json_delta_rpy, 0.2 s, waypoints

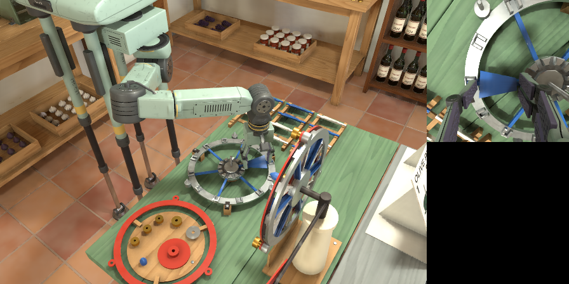R 685 -58 58, 0 0 -100, -73 -68 0, 69. Base. Camera 1052 -776 907, -44 58 -69, 82 56 -5

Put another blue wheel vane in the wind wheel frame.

{"arm": {"position": {"x": 0.0, "y": 0.0, "z": 0.3}, "rotation": {"roll": 0.1, "pitch": -0.1, "yaw": 0.0}, "grip": 0.64}}
